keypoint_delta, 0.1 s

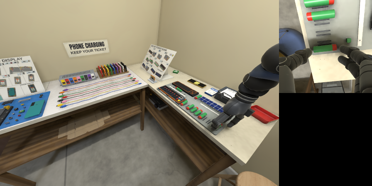R 425 430 296, 1 100 1, 94 -1 33, 69, tips 0 -47 177, 15 45 178, -15 45 178. Camera 476, 0 60 80, 100 1 0

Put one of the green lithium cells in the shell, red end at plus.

R499507499496501500505500503t500500500i500500500m500500500
